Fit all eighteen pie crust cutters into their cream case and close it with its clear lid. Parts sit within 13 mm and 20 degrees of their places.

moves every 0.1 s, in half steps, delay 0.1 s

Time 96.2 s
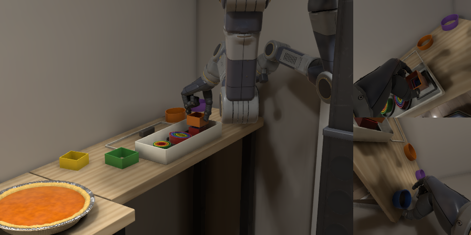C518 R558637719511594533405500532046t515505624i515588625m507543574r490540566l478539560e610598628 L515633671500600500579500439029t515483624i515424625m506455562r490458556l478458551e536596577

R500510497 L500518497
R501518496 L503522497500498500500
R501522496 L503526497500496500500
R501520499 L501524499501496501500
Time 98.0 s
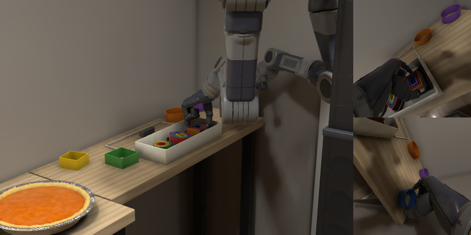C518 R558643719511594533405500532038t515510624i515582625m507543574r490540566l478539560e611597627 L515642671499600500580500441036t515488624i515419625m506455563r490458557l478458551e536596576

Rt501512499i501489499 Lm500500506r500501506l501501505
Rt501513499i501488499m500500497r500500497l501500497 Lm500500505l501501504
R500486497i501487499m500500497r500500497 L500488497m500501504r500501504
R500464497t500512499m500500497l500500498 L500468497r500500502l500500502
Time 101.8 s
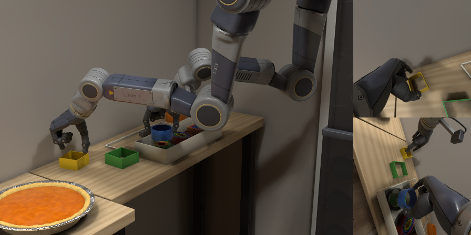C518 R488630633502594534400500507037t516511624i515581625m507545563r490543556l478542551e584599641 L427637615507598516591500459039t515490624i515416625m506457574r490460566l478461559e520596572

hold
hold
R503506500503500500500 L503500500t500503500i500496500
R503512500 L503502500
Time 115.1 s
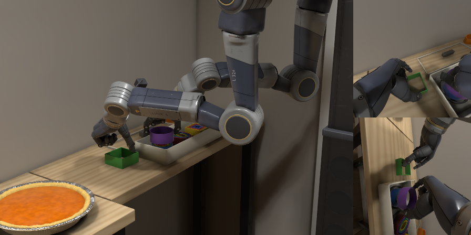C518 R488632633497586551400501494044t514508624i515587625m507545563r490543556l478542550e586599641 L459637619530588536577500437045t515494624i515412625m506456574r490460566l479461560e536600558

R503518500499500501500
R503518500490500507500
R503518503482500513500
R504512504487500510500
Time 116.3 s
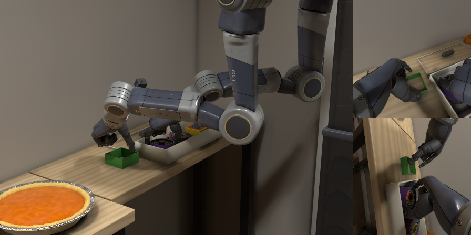C518 R488641633495588547400498494044t515508625i515587626m507545563r490543556l478542550e589600641 L459637619530588536577500437045t515494624i515412625m506456574r490460566l479461560e536600558

R500500497
hold
hold
Rt501509500i501491500 Lt500504500i500496500
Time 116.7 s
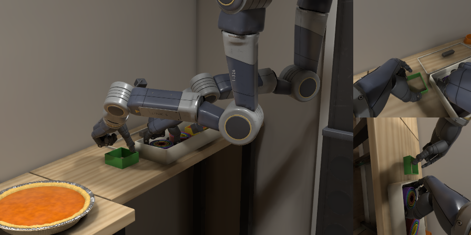C518 R488642632498586551400501494044t515508625i515587626m507545563r490543556l478542550e586599641 L459637619530588536577500437045t515494624i515412625m506456574r490460566l479461560e536600558

Rt500503500i500497500
Rt500499500i500501500
Rt500498500i500502500
Rt500498500i500502500
hold
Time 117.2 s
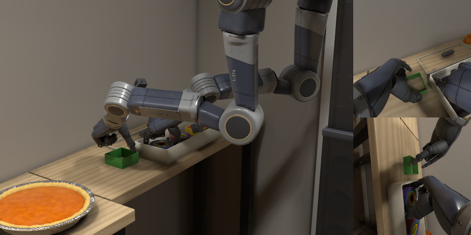C518 R488642632498586551400501494047t515506625i515589625m507545563r490543556l478542550e586599641 L459637619530588536577500437050t515498624i515409625m506456574r490460566l479461560e536600558

R503496500 L503496500
R503480500t500498500m500499505r500498504l500498504 L503486500
R501462501m500498507l500499503 L503476500497500503500
R503456509499500501500m500499507r500498507l501498505 L504478501490500510500
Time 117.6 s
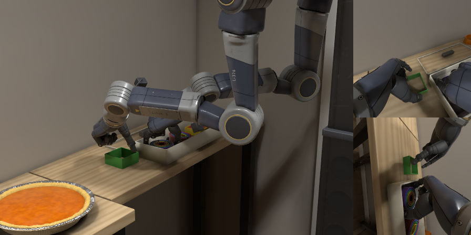C518 R488640632498586551400501494048t515504625i515590625m507545564r490543557l478541551e587599641 L459636619530588536577500437050t515498624i515409625m506456574r490460566l479461560e536600558

R504460521m500500505l501500503 L506486503480500517500
R510476550497500500500m500500504r500500503l500500503 L507490504474500520500
R514492579494500500500i500501500r500500502l500500503 L507494504473500521500
R515498598494500500500t500499500r500500502l500500502 L506498506473500524500
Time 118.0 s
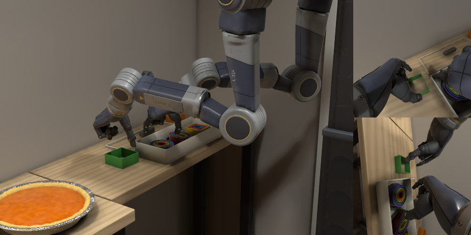C518 R488633638497587550400501494049t515503625i515590625m507544572r490541563l478540556e588599641 L459633619520595524577500437050t515498624i515409625m506456574r490460566l479461560e537600556

R516498605494500500500m500500501 L506500506474500522500
R516498608494500500500r500500502l501500501 L506504506477500520500
R515498606494500500500 L506510503482500515500
R516498605494500500500 L503516500490500510500
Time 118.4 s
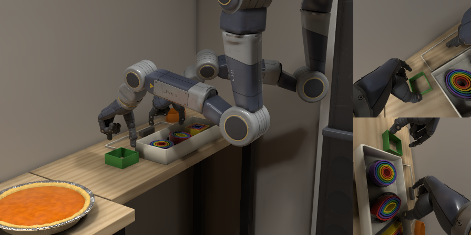C518 R491633660498589545400501494050t515503625i515591625m507543574r490541565l478540559e594600641 L460633620505600505578500437050t515498624i515408625m506456574r490460566l479461560e537600554

R516498605496500501500l500499501 L503518500496500504500
R516498605496500501500 L503512497
R515498606494500500500 L501504499
R515500606494500500500
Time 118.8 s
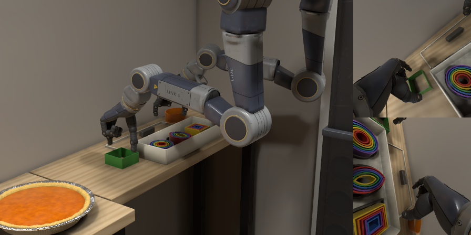C518 R494633683497591541400500494050t515503625i515591625m507544574r490541566l479539560e593600641 L460636620500600500578500437050t515498624i515408625m506456574r490460566l479461560e538600553

R516498605494500500500
R518498601494500500500
R515498592
R511506571497500500500
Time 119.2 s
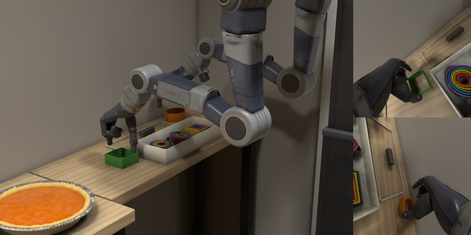C518 R497633706498593537400500494050t515503625i515591625m507544574r490541566l479539560e585598647 L460637620500600500578500437050t515498624i515408625m506456574r490460566l479461560e538600553

R508512548497500500500
R506516525497500500500
R503518509
hold
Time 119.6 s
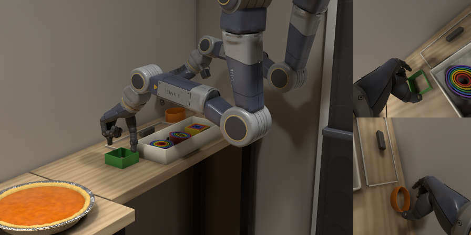C518 R498635718498594534400500493050t515503625i515591625m507544574r490541566l479539560e580597653 L460637620500600500578500437050t515498624i515408625m506456574r490460566l479461560e538600553

hold
hold
R501500499
Rt500497500i500503500
R501508499500502500500
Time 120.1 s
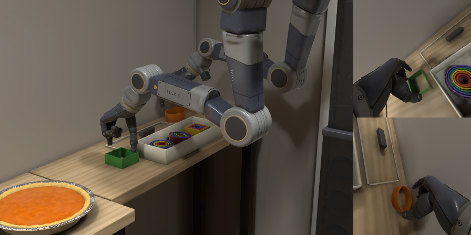C518 R498637718498594534400500494050t515503625i515591625m507544574r490541566l479539560e580597653 L460637620500600500578500437050t515498624i515408625m506456574r490460566l479461560e538600553

R500516497500504500500
R500524497
R501526499
R501520499
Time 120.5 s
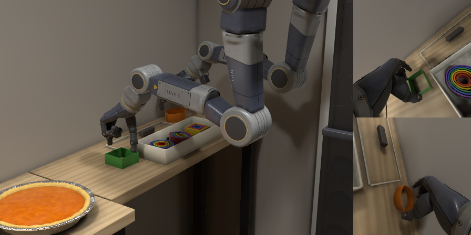C518 R498640718498594534400500495054t515500625i515594626m507544574r490541566l479539560e581597652 L460637620500600500578500437050t515498624i515408625m506456574r490460566l479461560e538600553

R501512499
hold
hold
hold
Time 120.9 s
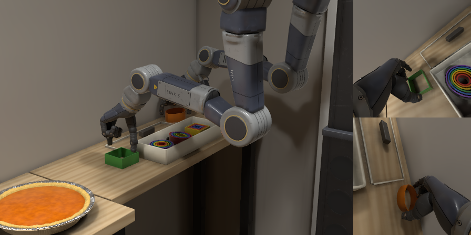C518 R498644718498594534400500495054t515500625i515594626m507544574r490541566l479539560e581597652 L460636620500600500578500437050t515498624i515408625m506456574r490460566l479461560e538600553

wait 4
Rt500504500i500496500
R500498497
Ri500496500
Rt500503500i500496500
Rt500504500i500496500
Ri500496500
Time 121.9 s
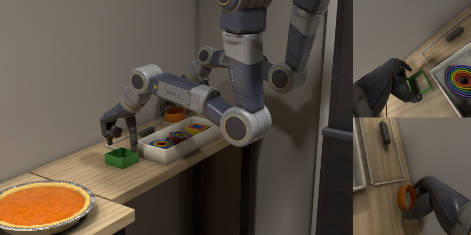C518 R498643718498594534400500495045t515505625i515588625m507544574r490541566l479539560e581597652 L460637620500600500578500437050t515498624i515408625m506456574r490460566l479461560e538600553

Rt500499500i500499500
Rt500504500i500495500m500500499r500500499l500500499
Rt500509500i501491500m500500497r500500497l501500497
Rt500512500i501489500
R501486499m500500497r500500497l501501497
R501466499t501512500i501488500m500500497r500500497l501500497
R501446499m500500497r500500497l501500498
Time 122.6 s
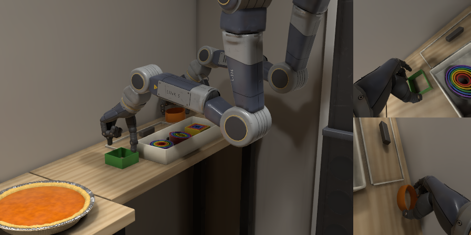C518 R498643718498594534400500495044t515506625i515586625m507544571r490540563l479539557e581597652 L460637620500600500578500437050t515498624i515408625m506456574r490460566l479461560e538600553

R503434497500498500500m500500497r500500497l500500498e487496501
R503442489500490500500m500500497r500500497l500500498
R503466472500478500500
R504486459500470500500m500500497r500501497l500501498
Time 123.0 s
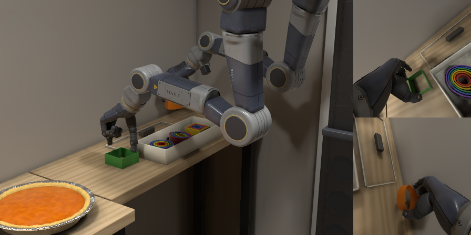C518 R498630717497594534400500492044t515506625i516585626m507544567r490540560l479539554e579597652 L460636620500600500578500437050t515498624i515408625m506456574r490460566l479461560e538600553

R506496449500466500500
R506498443500466500500
R506498441500466500500i500489499m500501498r499501499l500501499
R506500441500464500500
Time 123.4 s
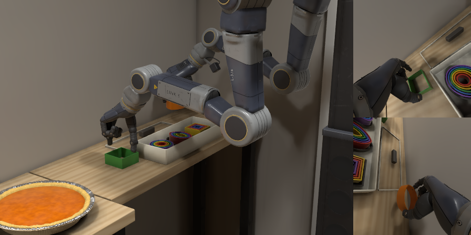C518 R499629707489594533405500468044t515506625i516585626m507544564r490541557l479540552e582598651 L460637620500600500578500437050t515498624i515408625m506456574r490460566l479461560e538600553

R505500442500464500500
R505500442499464499500t501513500r500502499l500501500
R505500442499464499500
R506498443500466500500
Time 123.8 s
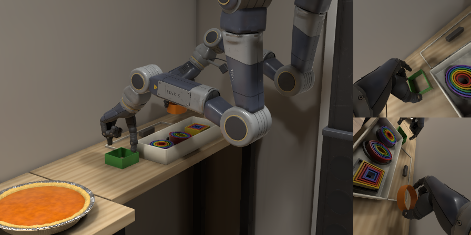C518 R500629694481594529417500444044t515506625i515585625m507545562r490542556l478541551e585598649 L460637620500600500578500437050t515498624i515408625m506456574r490460566l479461560e538600553

R505498442500466500500
R505498442499464501500
R506500443499464499500
R506500443499466499500
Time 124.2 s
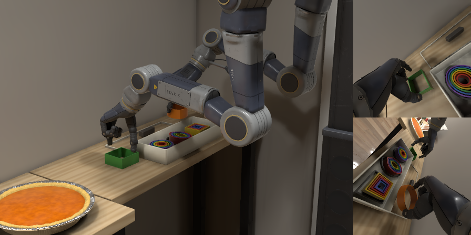C518 R500629681473594523435500424044t515506625i515586625m507545562r490543556l478542551e586599648 L460636620500600500578500437050t515498624i515408625m506456574r490460566l479461560e538600553

R503500443500466500500
R505500442500464500500
R505498442500464500500
R505498445500466500500
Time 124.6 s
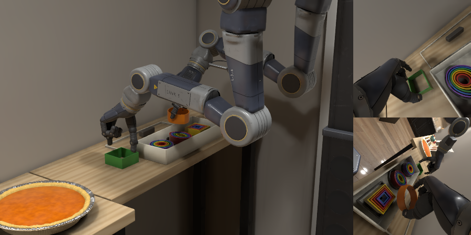C518 R501629669469594515458500409044t515506625i515586625m507545562r490543556l478542551e586599647 L460637620500600500578500437050t515498624i515408625m506456574r490460566l479461560e538600553

R505500445499464499500
R505500448499464499500
R503500455500466500500
R502502467499474501500
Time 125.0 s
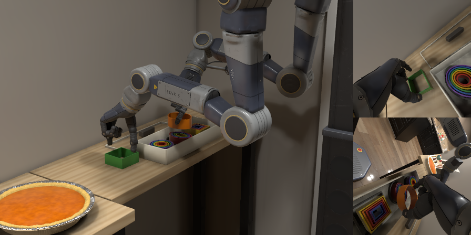C518 R502629656467594506484500401044t515506625i515586625m507545562r490543556l478542551e585598648 L460637620500600500578500437050t515498624i515408625m506456574r490460566l479461560e538600553

R503504480499482501500
R504504490500490500500
hold
hold
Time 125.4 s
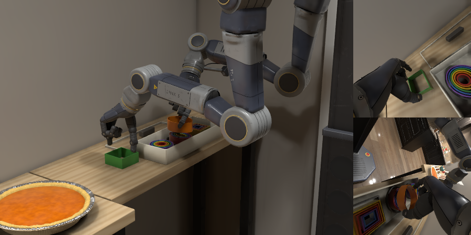C518 R502630651466594500499500400044t515506625i515586625m507545562r490543556l478542551e583598649 L460637620500600500578500437050t515498624i515408625m506456574r490460566l479461560e538600553

hold
R501506501 L503500500
R501512501500500503500
R503516500 L501502499
R503516500
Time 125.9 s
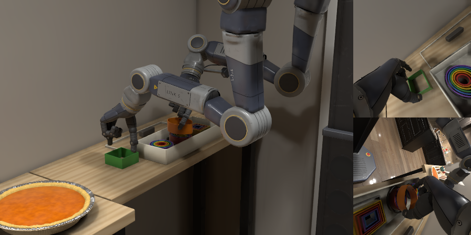C518 R502631651465594500499500400044t515506625i515586625m507545562r490543556l478542551e584598649 L460637620500600500578500437050t515498624i515408625m506456574r490460566l479461560e538600553

R503518500 L501502499
R503518500
R503516500500494500500 L503502500
R501514501500490500500 L503502500
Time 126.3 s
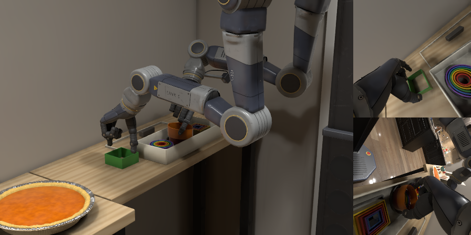C518 R502635652465594500499500400044t515506625i515586625m507545562r490543556l478542551e585598648 L460637620500600500578500437050t515498624i515408625m506456574r490460566l479461560e538600553

R499510501496492493500 L501504499
R499506501490496487500t500512500i501488500 L501504499
R497504500492500489500 L501504499
R500504500 L501506499
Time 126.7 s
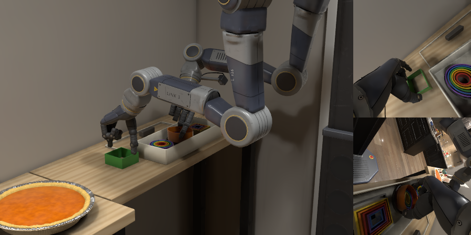C518 R502638652470595495504496400044t515506625i515586625m507545562r490543556l478542551e581597651 L460638620500600500578500437050t515498624i515408625m506456574r490460566l479461560e538600553

R500502500 L501514499
R497500503 L503522500
R499506501503500503500 L503520500
R504514499504500507500 L501512499
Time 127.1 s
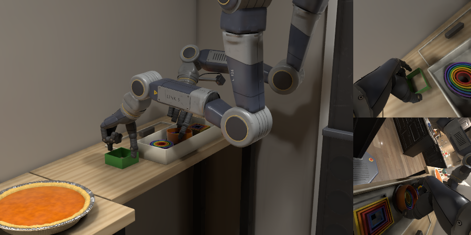C518 R501639652472596494504495400044t515506625i515586625m507545562r490543556l478542551e579597652 L460641620500600500578500437050t515498624i515408625m506456574r490460566l479461560e538600552

R507516496507500510500 L501504499
R509512494508500511500
hold
hold
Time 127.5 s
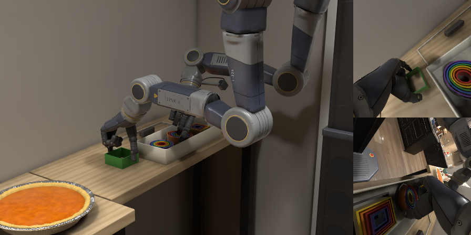C518 R502642652466594498504499400044t515506625i515586625m507545562r490543556l478542551e583598649 L460643620500600500578500437050t515498624i515408625m506456574r490460566l479461560e538600552

hold
hold
R501500499t500506500i500494500 Lt500495500i500505500
Rt500501500i500499500
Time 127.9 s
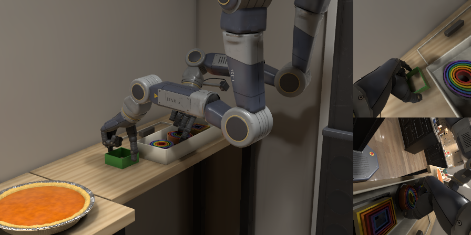C518 R502642652465594499504500400044t515506625i515586625m507545562r490543556l478542551e584598649 L460643620500600500578500437050t515498624i515408625m506456574r490460566l479461560e538600552

Rt500498500i500501500 Li500505500
Rt500497500i500503500 Lt500496500i500505500
Rt500497500i500504500 Lt501500500i500501500
Ri500503500 Lt501496500i501504500m500500499
Rt500499500i500503500m500499505r500498503l501498502 Lt500491500i501508500m500500497r500500497l500500498
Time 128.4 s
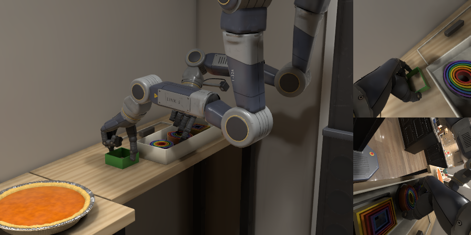C518 R502642652465594499504500400050t515502625i515590625m507545562r490543556l478542551e584598649 L460643620500600500578500437044t515494624i515414625m506456574r490460566l479461560e538600552

Rm500499506r500499503l500499503 Lt500488500i501511500l501500497
R501486499m500501507r500498506l500498506 L501488499m500500497r500500497
R501464499t500499500m500500506r500499503l500500504 L501466499t501488499i501512499m500500497r500500497l501500497
R503440503500504500500m500500505l500500502 L503446500m500500497
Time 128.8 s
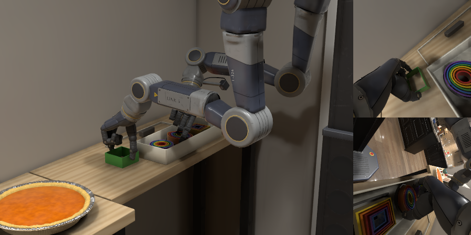C518 R502640652465594499504500400051t515502625i515592625m507544570r490541561l478540556e584598649 L460641620500600500578500437042t515492625i515415625m506456571r490460562l479461557e538600552

R506424509501510499500r500500502l501500502 L503434500m500500497r500500497l500500498
R511426517500520497500m500500502 L508442506m500500497r500500497l500500498
R515442530499530496500r500500502 L517466514
R518464538500536494500r500500502l500500501 L527486521m500500497r500499498l500499498
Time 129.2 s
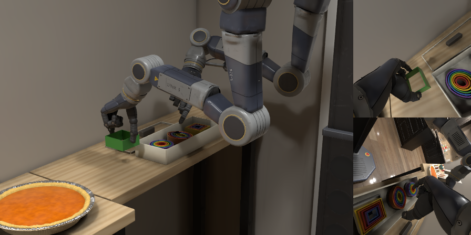C518 R503625655466594503493500400052t515501625i515592625m507544574r490541563l479540558e583598649 L461629621500600500578500437042t515492624i515415625m506456567r490460559l479461554e537600554

R521484541499538493500r500500502 L532494527
R521496541497538494500 L537498531500498500500
R520500543499536496500r500499501l501499501 L537500531m500499498r499499499l500499499
R520500543499536496500 L538500530
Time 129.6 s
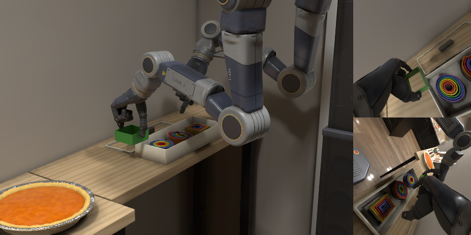C518 R508622665473596510465500406052t515501625i515592625m507544574r490541565l478540559e586599648 L468628627500600500578500438042t515492624i515415625m507456564r490459557l479460552e537600554

R520498543497538494500 L538500530
R520498543497538494500 L537498531r500499499l500499499
R521498541497536494500 L537498531
R520500543497536494500 L535498530500498500500
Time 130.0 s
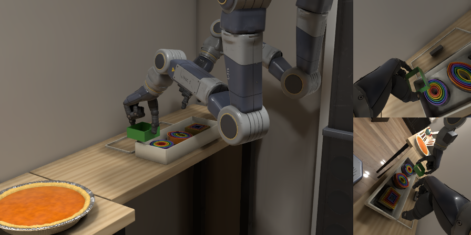C518 R512622674480597515440500420052t515501625i515592625m507544574r490540566l479539560e589599646 L475628634500600500578500438042t515492624i515415625m507455563r490458556l478458551e536600554

R520500543496536496500 L535500530
R520498543497538497500 L535500530
R520498543497538497500 L538498530
R521498541496536496500 L538498530
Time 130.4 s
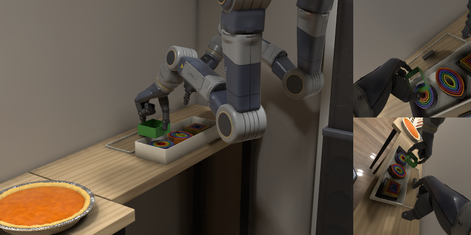C518 R516622684488598516420500440052t515501625i515592625m507544574r490540566l479539560e590599645 L483629641500600500579500439042t515492624i515415625m507455563r490458556l478458551e535600556

R521498544494536497500 L535500530
R521498544496536499500 L535500530500498500500
R520500543496538499500 L537498531e506498523
R520498543496538499500 L537498529
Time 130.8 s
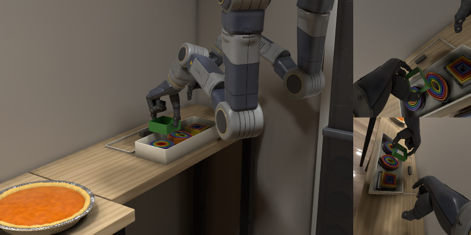C518 R520622694494599515407500464052t515501625i515592625m507544574r490540566l479539560e591599645 L490629648500600500579500439042t515492624i515415625m507455563r490458556l478458551e534600559

R521498544496536499500 L537498529
R520498543494536500500 L535500530
R520498543494538500500 L535498530
R521498544494536500500 L537498529500498500500
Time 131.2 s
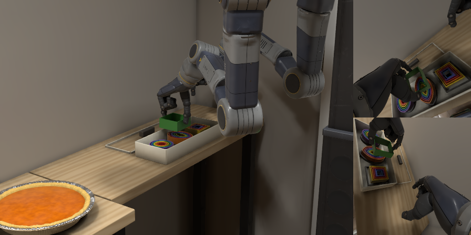C518 R525622704499599511400500492052t515501625i515592625m507544574r490540566l479539560e590599645 L498629656500600500579500439042t515492624i515415625m507455563r490458556l478458551e535599564

R521500544494536500500 L535498530
R520500543494538500500 L537500531
R520498543494538500500 L537500529
R521498544496536501500 L535498527
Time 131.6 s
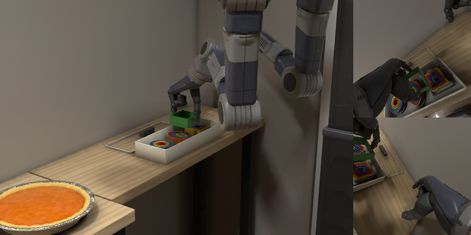C518 R529622714501600506402500521052t515501625i515592625m507544574r490540566l479539560e589599646 L506629663500600500580500440042t515492624i515415625m507455563r490458556l478458551e535598570

R522498543496536501500 L534498528500498500500
R521498538496536501500 L532498527
R518498535497536503500 L528500523
R513498527497532503500 L521502516
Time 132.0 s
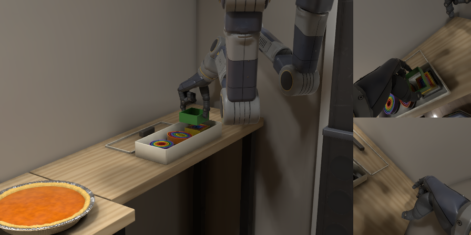C518 R533622724501600502412500547052t515501625i515592625m507544574r490540566l479539560e588599648 L513629669500600500581500441042t515492624i515415625m507455563r490458556l478458551e536597576

R508498517499522501500 L514502509
R504498507499512501500 L507502501
R503498500500506500500
hold
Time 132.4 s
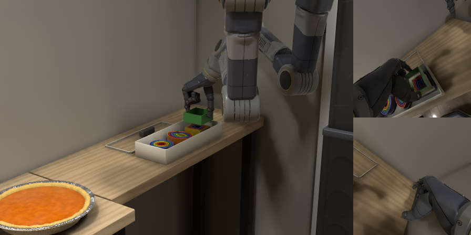C518 R535622727500600500419500559052t515501625i515592625m507544574r490540566l479539560e587598649 L516629671500600499581500441042t515492624i515415625m507455563r490458556l478458551e537596578

hold
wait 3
R499498496 L499500496
hold
R499498496
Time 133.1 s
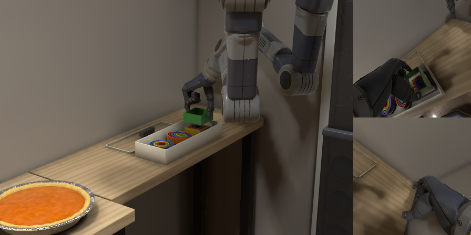C518 R535622727500600500420500560052t515501625i515592625m507544574r490540566l479539560e587599649 L515629671500600500581500441042t515492624i515415625m507455563r490458556l478458551e537596578

hold
L500498497
L500500497
L500506497
L497512497499498501500
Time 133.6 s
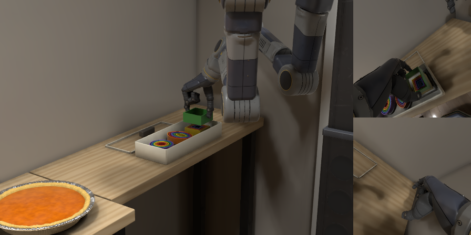C518 R535622727500600500420500559052t515501625i515592625m507544574r490540566l479539560e587599649 L515630671500600500581500441042t515492624i515415625m507455563r490458556l478458551e537596578

L497514497
L500516497
L500516497
L500518497500500497500
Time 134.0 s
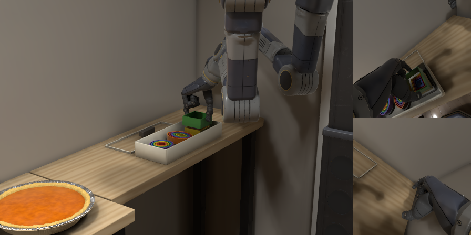C518 R535622727500600500420500559052t515501625i515592625m507544574r490540566l479539560e587599649 L515633671500600499581500441042t515492624i515415625m507455563r490458556l478458551e537596578

L500520497501500490500
L499520496503500483500
L497514497501500487500
L497506497500500494500
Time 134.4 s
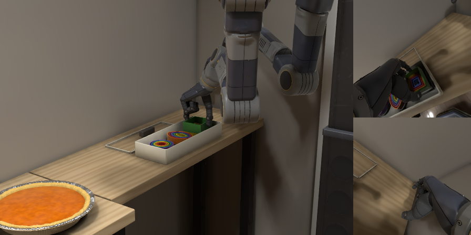C518 R535622727500600500420500560052t515501625i515592625m507544574r490540566l479539560e587599649 L515637671506600500581495441042t515492624i515415625m507455563r490458556l478458551e536596577

L494502497
L493502496
L497506497500500503500
L503512497501500507500
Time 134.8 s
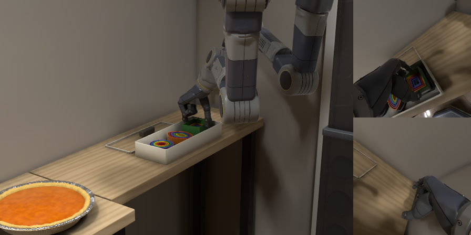C518 R535622727500600500420500559052t515501625i515592625m507544574r490540566l479539560e587599649 L514639671509600500581492441042t515492624i516415625m507455563r490458556l478458551e536596577

L507514499500500511500
L509512497497500514500
L506504500
L504500499500500503500
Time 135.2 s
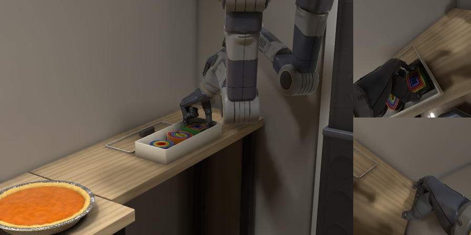C518 R535622727500600500420500560052t515501625i515592625m507544574r490540566l479539560e587599649 L515641671501600499581498441042t515493624i516416625m507455563r490458556l478458551e536596577

hold
hold
Rt500503500i500496500 Lt501490500i500508500r500499500
Rt500510500i500488500 Lt500497500i500503500r500499500
